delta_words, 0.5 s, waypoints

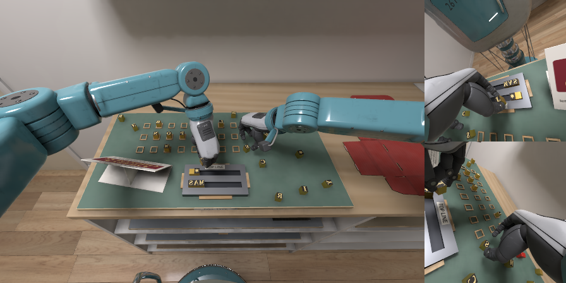R 114 453 358, 0 100 0, -52 0 85, 19, tips 15 23 124, 15 71 125, 7 44 74. L -24 434 281, -8 99 14, -48 -16 86, 4, tips 15 -33 124, 15 -61 126, 7 -44 64. Base. Head 0 52. Camera 520, 0 78 62, 100 0 0

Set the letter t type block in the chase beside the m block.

R right 0 close 1t500500500i500500500m500500500 L right 14 down 9 near 53 tipaway 2 cw 28 close 4t501494498i501505498m500500500 B500500500 E499500
